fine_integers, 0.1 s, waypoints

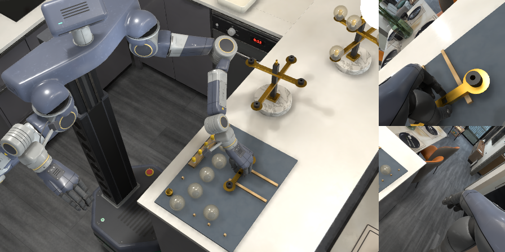R 342 -370 392, 1 0 -100, 99 15 1, 96, tips 15 -12 123, 21 106 124, 4 106 125, -13 107 122, -28 104 102. L 563 151 32, 0 0 -100, -100 -5 0, 7, tips 15 -30 125, 15 -61 126, 7 -43 74, -10 -40 66, -21 -39 60. Base. Camera 1111 -613 1614, -43 41 -80, 76 64 -8
34155,-37018,39201,20465,23783,65,9600,1496,-1204,12306,2111,10565,12424,396,10633,12532,-1254,10668,12163,-2814,10436,10223,56298,15095,3208,22766,-21608,23,720,1522,-3001,12474,1532,-6093,12644,666,-4348,7428,-1018,-4047,6570,-2126,-3873,5975,0,0,0

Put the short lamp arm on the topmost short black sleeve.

34172,-36982,39206,20504,23790,-52,9600,1492,-1200,12307,2113,10562,12425,393,10631,12533,-1256,10666,12164,-2815,10434,10224,56316,15133,3302,22766,-21606,14,0,1522,-3201,12474,1632,-5693,12544,663,-4351,7441,-1023,-4053,6527,-2088,-3876,5973,38,-17,1
